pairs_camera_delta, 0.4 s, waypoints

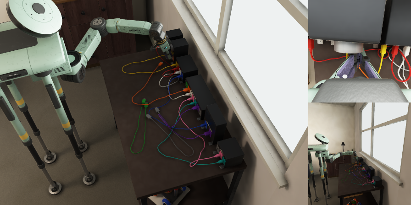R 96 -295 2080, 34 53 78, 35 70 -63, 0. Base. Camera 1483, -3 -64 -77

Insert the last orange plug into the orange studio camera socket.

position x=+17 y=-3 z=+1 rotation rx=+0.7 ry=+0.3 rz=-1.4 | base forward=+0 left=+0 turn_left=+0.0
